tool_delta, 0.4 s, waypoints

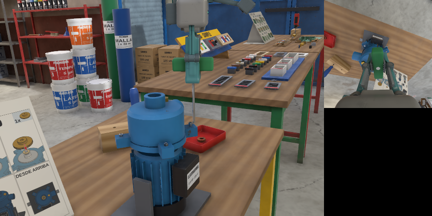R 53 121 568, -2 100 -2, -18 -2 -98, 20. Base. Camera 451, -2 31 95, 100 5 0

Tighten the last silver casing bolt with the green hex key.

R495476499498503379492 B500500500
